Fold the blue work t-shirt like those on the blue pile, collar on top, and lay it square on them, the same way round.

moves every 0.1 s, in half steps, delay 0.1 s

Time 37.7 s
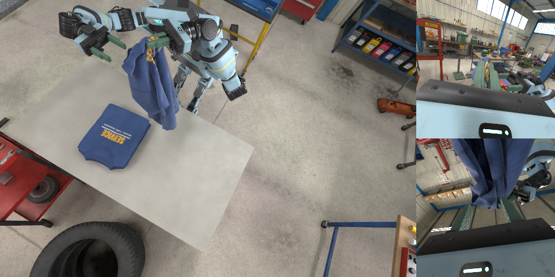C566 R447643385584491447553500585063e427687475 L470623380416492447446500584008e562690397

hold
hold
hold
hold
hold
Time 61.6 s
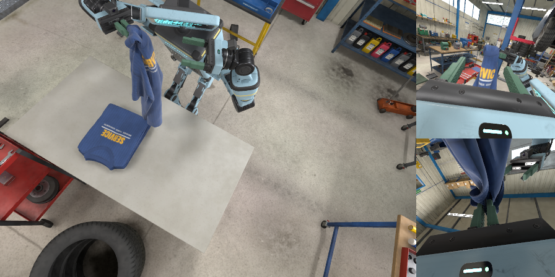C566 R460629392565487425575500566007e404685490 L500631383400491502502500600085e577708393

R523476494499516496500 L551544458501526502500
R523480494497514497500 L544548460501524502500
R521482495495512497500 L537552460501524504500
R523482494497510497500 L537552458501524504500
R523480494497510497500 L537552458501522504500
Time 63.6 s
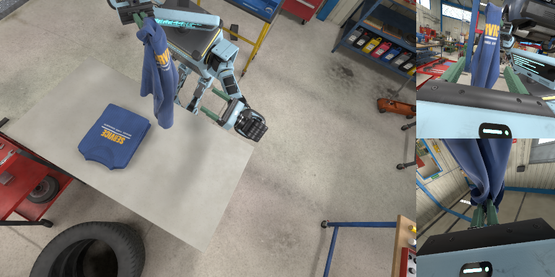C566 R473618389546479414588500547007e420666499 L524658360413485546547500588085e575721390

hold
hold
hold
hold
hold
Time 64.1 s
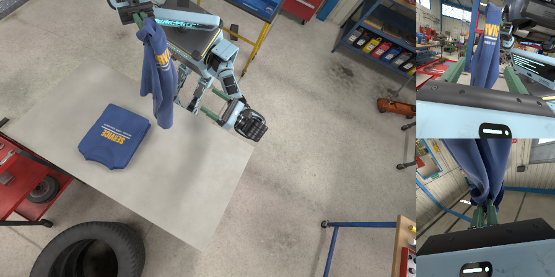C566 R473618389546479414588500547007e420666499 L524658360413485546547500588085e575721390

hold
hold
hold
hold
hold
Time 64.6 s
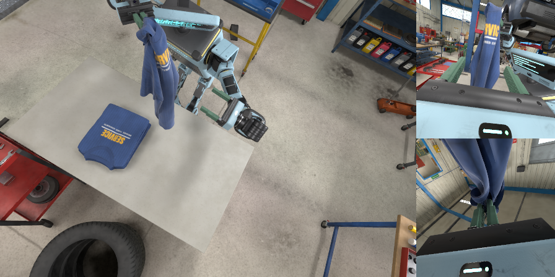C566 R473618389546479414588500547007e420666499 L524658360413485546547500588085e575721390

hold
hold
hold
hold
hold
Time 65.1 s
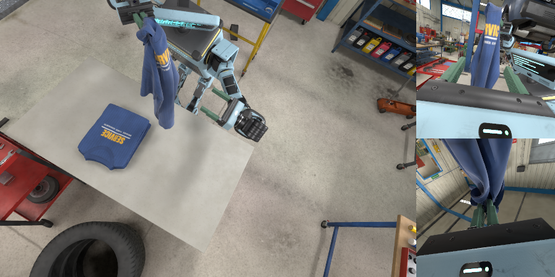C566 R473618389546479414588500547007e420666499 L524658360413485546547500588085e575721390

hold
hold
hold
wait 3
B500503501
B500507502
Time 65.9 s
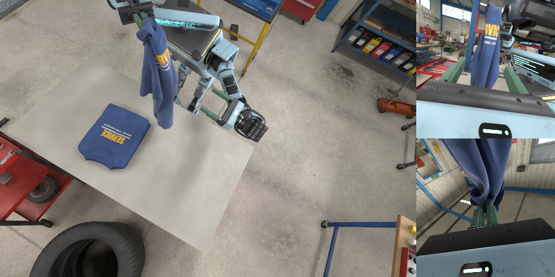C566 R473618389546479414588500547007e420666499 L524658360413485546547500588085e575721390

B499511503
B499515503
B499518504
R500500500 B498521505
B498525507
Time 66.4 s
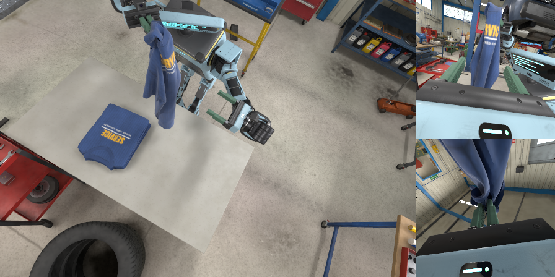C566 R481618385547479414588500548007e428666493 L532658356412485545545500589085e584721386

B498528507
B498531508
B498533508
B498535509
B497536509
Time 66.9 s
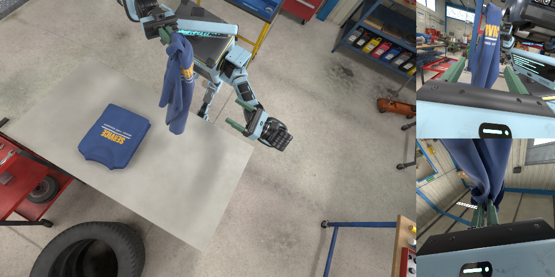C566 R499618376549479416586500551007e443666482 L551658349411485542543500590085e603721380

B497537509
B497538509
B497539510
B497539510
B497539510
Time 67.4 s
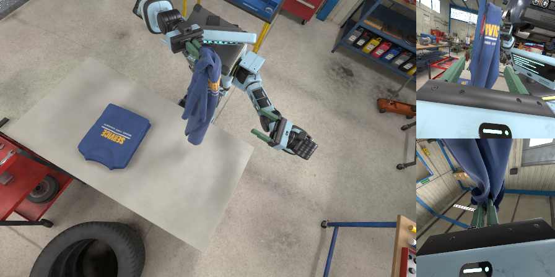C566 R519618366552479417585500553007e458666472 L572658341409485540540500592085e621721374

B497538509
B498536509
B498535509
B498533508
B498531507
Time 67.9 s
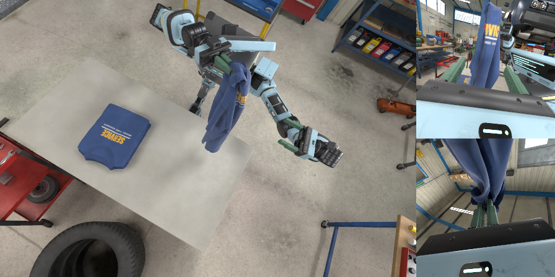C566 R542618356555479419583500556007e477666460 L596658333408485536537500593085e643721368

B498528507
B498525507
B498521506
B499518504
B499514503
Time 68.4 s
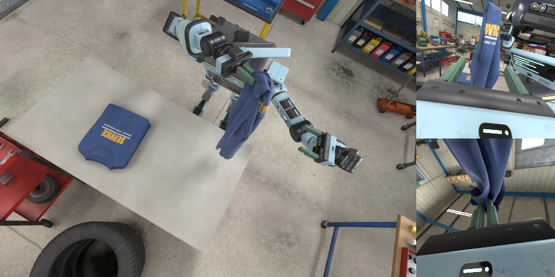C566 R560618349557479421581500558007e493666450 L615658327407485534534500594085e662721363

B499511503
B499507502
hold
hold
hold
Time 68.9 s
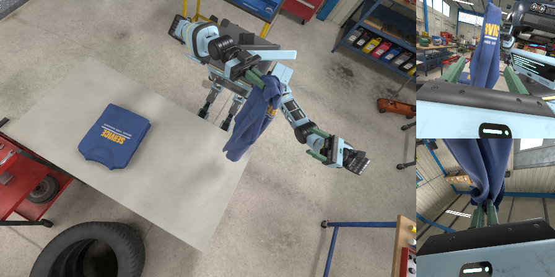C566 R565618348558479421581500559007e497666449 L620658326407485533534500594085e665721362

hold
hold
hold
hold
hold
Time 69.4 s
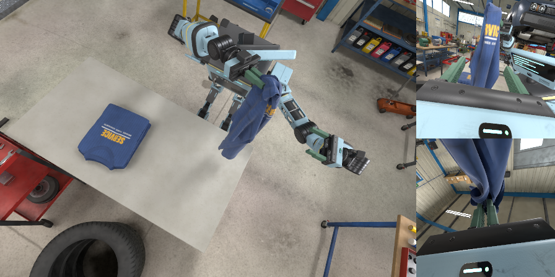C566 R565618348558479421581500559007e496666449 L619658326407485533534500594085e665721363

hold
hold
hold
hold
hold
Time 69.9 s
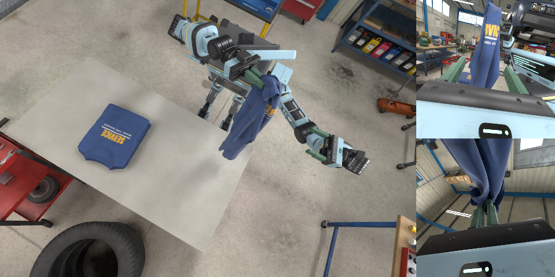C566 R565618348558479421581500559007e496666449 L619658326407485533534500594085e665721362

hold
hold
hold
hold
hold
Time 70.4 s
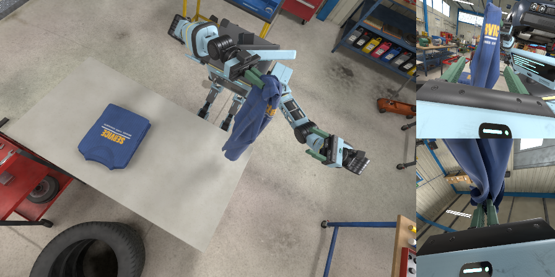C566 R565618348558479421581500559007e496666449 L619658326407485533534500594085e665721362

hold
hold
hold
hold
hold
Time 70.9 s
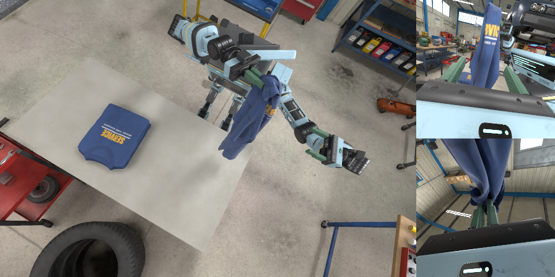C566 R565618348558479421581500559007e496666449 L619658326407485533534500594085e665721362

hold
hold
hold
hold
hold
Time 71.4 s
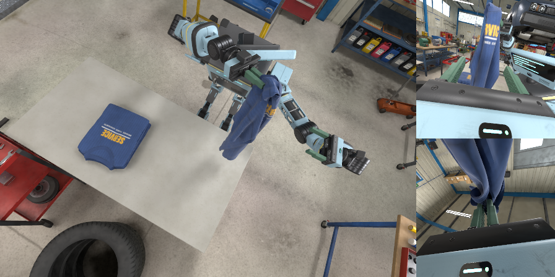C566 R565618348558479421581500559007e496666449 L619658326407485533534500594085e665721362

hold
hold
hold
hold
R487506500505510503500e497494509 L497504503
R473512501512518504500e492494513 L494508506
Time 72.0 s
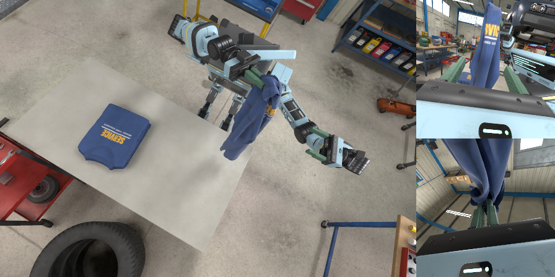C566 R564618348557480420581500558007e496666449 L619658326407485533534500594085e665721362

R466512501514522504500e489496512 L492510509
R466512499514524504500e492496509 L494510508
R466512499514524504500e496496508 L494510506
R466512501514524504500e497498505 L494510506
R466514501514522504500e499498503 L492510507
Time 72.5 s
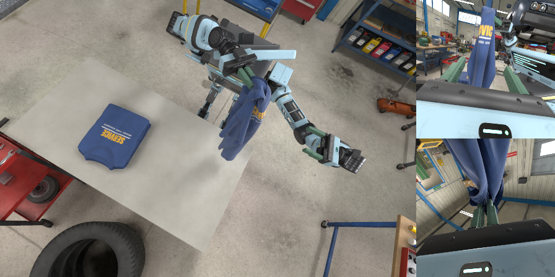C566 R557621348542492410591497542007e494665452 L617661328407485533534500594085e667725363

R466512501514522504500e501496504 L494508508
R466514501515522506500e504498501 L494510506
R467512503513524506500e508498499 L494510508
R467514503515524506500e509498497 L494510506
R467512503514522504500e511498496 L492508509
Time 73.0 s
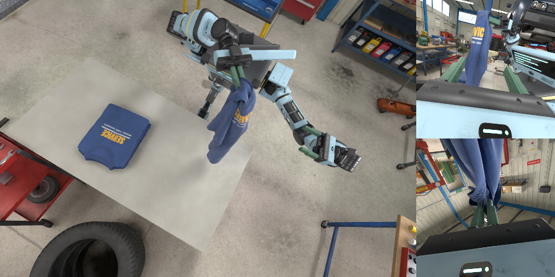C566 R547625348522505403598497522007e495664452 L616663330407485533534500594085e668729363

R467514503514522504500e511498496 L492510509
R467514503514522504500e513500494 L492512507
R477514506513520494500e508502493 L490510508
R484516508511516484500e503506489 L484510510
R486514509509514478500e500510487 L482510510499498498500
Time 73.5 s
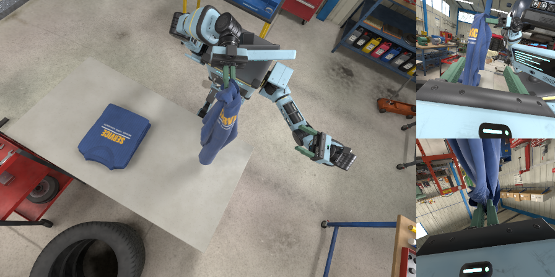C566 R539629349501519402600495501007e497665450 L613666332407485533534500594085e670734364

R486514509509514476500e500510487 L483508512
R488516508509516476500e501510485 L483510512
R489514510509516478500e503510484 L483510512
R488516508509514478500e503512484 L482510510
R488516508509514478500e505512484 L482510510
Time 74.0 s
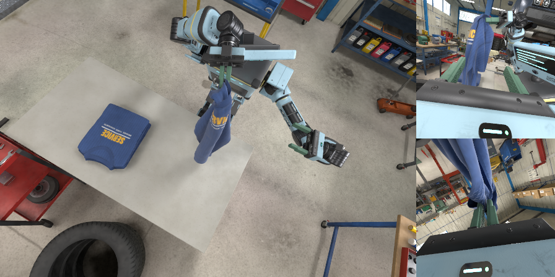C566 R536633351494527404596476488007e497667447 L609669335407485532533500594085e671737365

R488514508509514476500e505510484 L482510510500498500500
R489514510509516476500e506510485 L483510512
R489516510509516478500 L483510512
R491516510509514478500 L483510512
R489514510509514478500 L482510510
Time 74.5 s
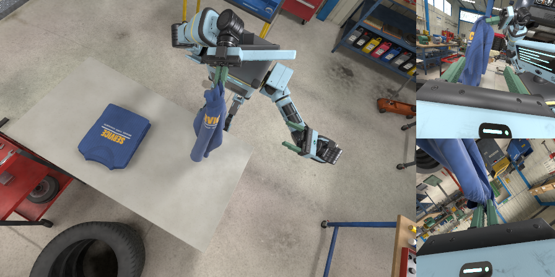C566 R533637354489538408586458472007e498670443 L604672338406485532532500595085e672741366

R489514510509514478500 L482510510
R494510506506508487500 L489506506
hold
hold
hold
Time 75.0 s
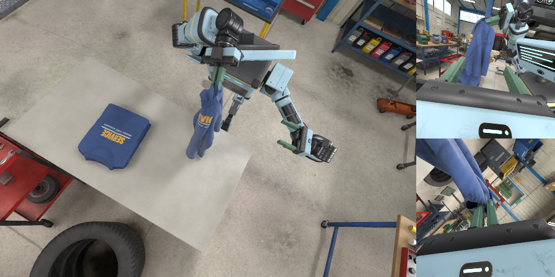C566 R531640355487545412577449462007e499670443 L601673340406485532532500595085e672743366

R495506504503506491500 L494504506500498500500
R491512510508512480500 L485508511
R489514510509514476500 L483510512
R491514510509516476500 L482510510
R492516509508516478500 L484508510
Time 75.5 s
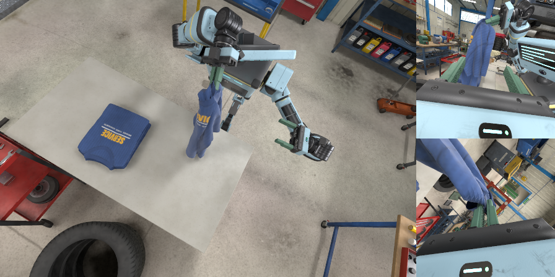C566 R529642357487551415568442455007e499670443 L598675342406485531531500595085e672744367

R497516509506516481500 L484508510
R495516510506518481500 L486508509
R497516509506518481500 L486508509500498500500
R497516509506518479500 L486508509
R497516511504518480500 L486508509501500502500
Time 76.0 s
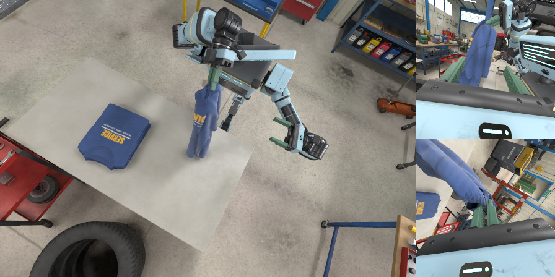C566 R527647359484559421548434442007e500670443 L594677344406485530531500595085e672747367

R497516509504518482500 L486510509
R497516509506518481500 L486508509
R497516509506518481500 L486508509
R497516509506518481500 L484510510500498500500
R497516509504518480500 L485508511
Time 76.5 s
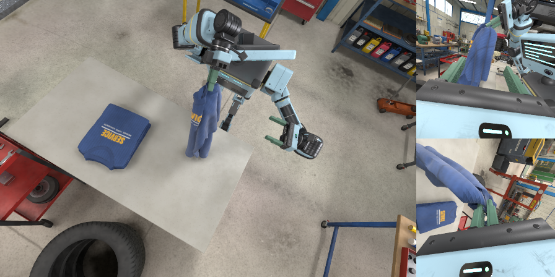C566 R526651362483566427525431432007e499671442 L591679347406484530531500595085e672749367

R497516509504518480500 L487508511
R497516509506518481500 L486508509
R497516509506518481500 L486508509501500502500
R499516509506518479500 L486508509
R497516509506518479500 L486508509
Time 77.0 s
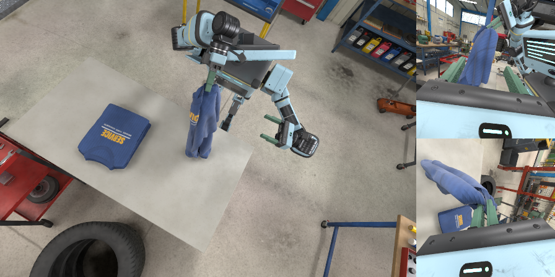C566 R526656364484572433500432427007e498672441 L587682349406484529530500595085e672751368

R497516509504518482500 L486508509
R497516511504518482500 L486508509
R497516511506516481500 L486508509
R499516509506516479500 L486508509501498502500
R499516509506518479500 L486508509
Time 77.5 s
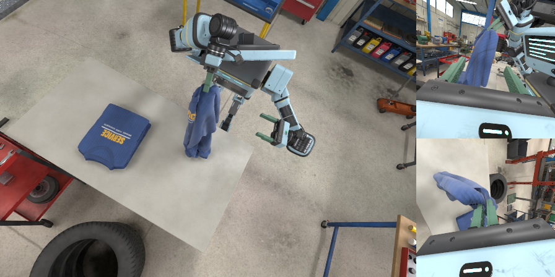C566 R525660367487578439476438426007e496673440 L583684352406483529530500596085e671753368

R499514509504518482500 L486508509
R500508506
hold
R500500500500500500500
hold
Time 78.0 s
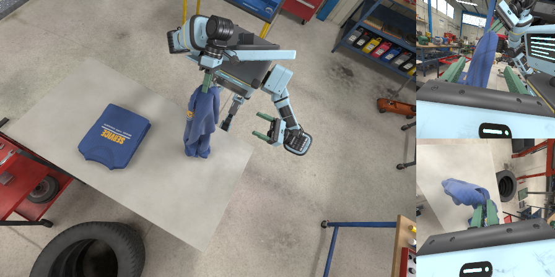C566 R525663369490581442460444427007e495675440 L580685353406482528529500596085e671754369

hold
hold
hold
hold
hold
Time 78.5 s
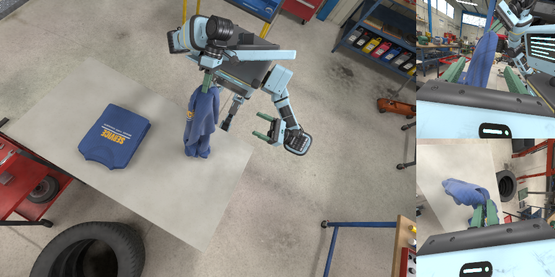C566 R525663368490581442460444427007e495675440 L580685353406482528529500596085e671754369

hold
hold
hold
R497508491499504498500 L492508501499492498493
R496516480497508499500 L483516499499484498487
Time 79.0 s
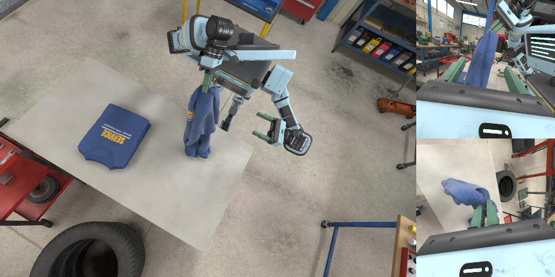C566 R525663368490581442460444428007e495675440 L580685353406482528528500596082e671754369

R494522477498508501500 L480520498499480498500
R494520477496508501500 L482520498499480498493
R494520477496508501500 L482518498499480498500
R494520477498510501500 L482518498499480498494
R495520479498508501500 L482518498499480498500
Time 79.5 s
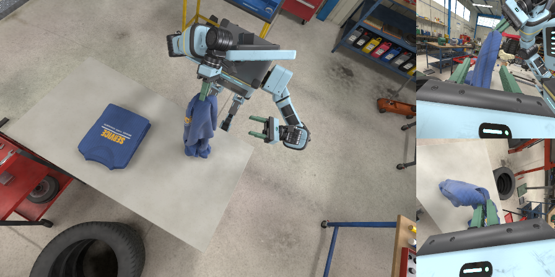C566 R523669362485580442455442432007e494678437 L575690353402484510510500599059e678754372

R494520477496508501500 L480518498499480498497
R493520479496508501500 L471516501499480498500
R496518482498508501500 L462514506499480498500
R494514483498506501500 L461512509499482498500
R495514485498506501500 L465512510500484500495
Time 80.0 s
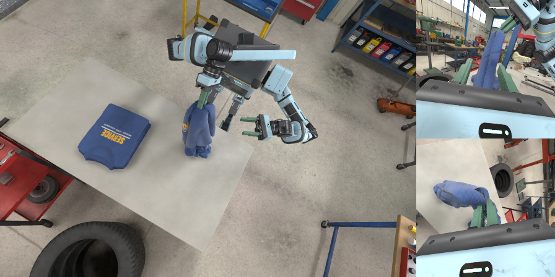C566 R522674356480578441451440437007e494680435 L567695353401486492492500600056e684747374

R495514485498506501500 L464514512500484500500
R497514484498506501500 L462514513501484497500e456522477
R496514482498506501500 L461514509501482497500
R496516482498506501500 L458514506501478497500
R496516482498506501500 L458514508500478500495
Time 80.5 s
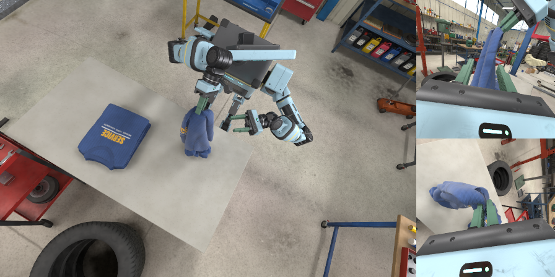C566 R520678352476577441448439440007e495682433 L557699356404487476476500597051e676748370

R494516483496506501500 L458514508500480500500
R495514485496506501500 L466512507500484500500
L482506504500490500500
L496502501
hold
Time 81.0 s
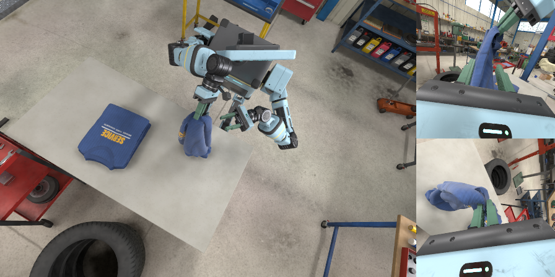C566 R519681348473576441446438444007e496684431 L549701357408487463462500593046e659757365

hold
hold
hold
hold
hold
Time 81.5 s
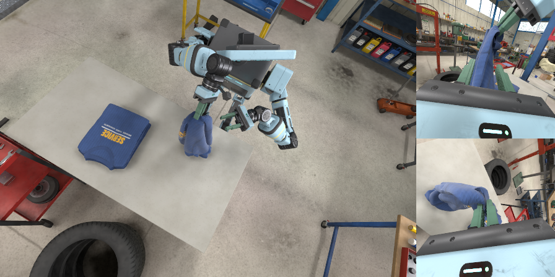C566 R519681349473576441446437444007e496684431 L549701358408487463462500593046e659757365

hold
hold
hold
hold
L485496492
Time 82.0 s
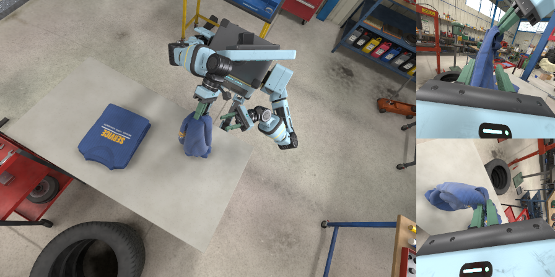C566 R519681349473576441446437444007e496684431 L549701358408487463462500593046e659757365

L470492485500500500497
L463492483
L463492483e466488488
L465492484e467488490
L465490484
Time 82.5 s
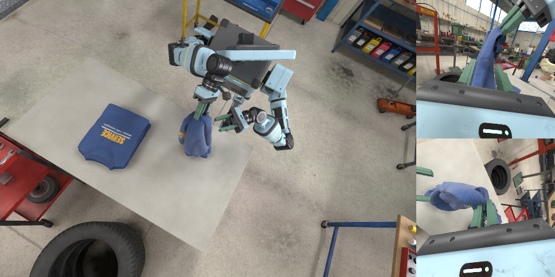C566 R519681349473576441446437444007e496684431 L540698353408487463462500593043e650755362

L465490484
L463492485
L465492484
L467492484
L480494490
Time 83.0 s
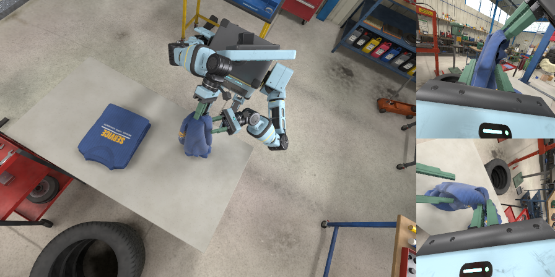C566 R519681349473576441446437444007e496684431 L532696350408487463463500593043e642754360

hold
hold
hold
hold
hold
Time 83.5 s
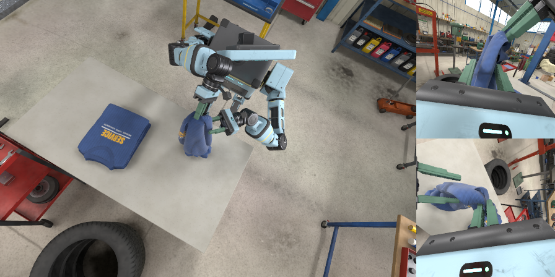C566 R519681349473576441446437444007e496684431 L530696349408487463463500593043e639754360

hold
hold
L500500500500500500488
hold
hold
L501500502
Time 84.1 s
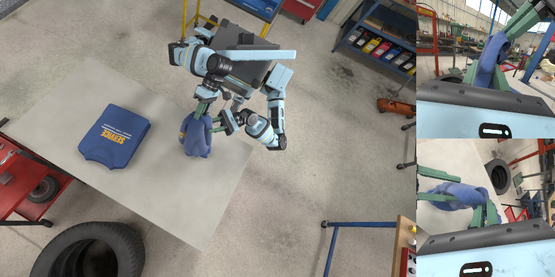C566 R519681349473576441446437444007e496684431 L530696349408487463462500593031e639754360

L501500502500500500490
hold
hold
hold
L499500503
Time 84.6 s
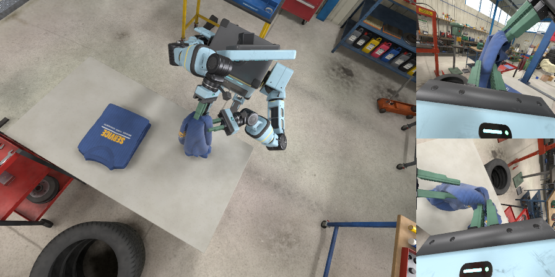C566 R519681349473576441446437444007e496684431 L530696349408487463462500593021e639754360

hold
L500500500
hold
hold
hold
hold
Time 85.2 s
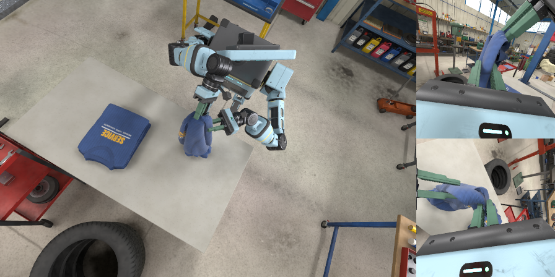C566 R519681349473576441446437444007e496684431 L530696349408487463462500593021e639754360

hold
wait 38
L500500500500500500490
hold
L501500502
hold
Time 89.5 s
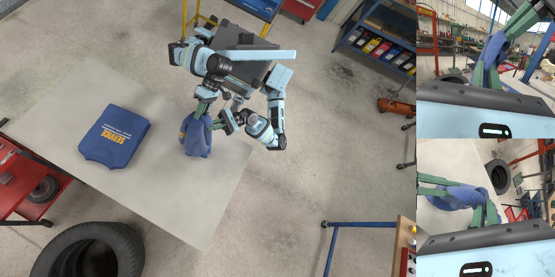C566 R519681349473576441446437444007e496684431 L530696349408487463462500593011e639754360

hold
L498500501500500500490
hold
hold
L501500502
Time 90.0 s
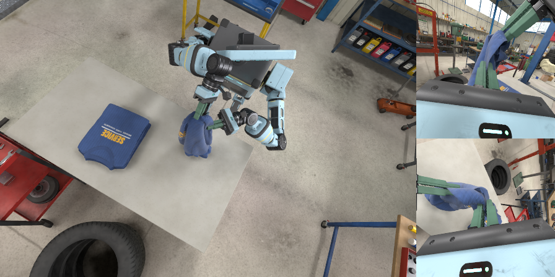C566 R519681349473576441446437444007e496684431 L530696349408487463462500593003e639754360

hold
hold
hold
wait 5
R500500500500500500516
hold
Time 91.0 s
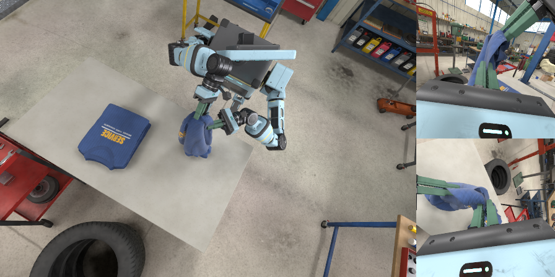C566 R519681349473576441446437444014e496684431 L530696350408487463462500593003e639754360

hold
hold
R500500500500500500522
hold
hold
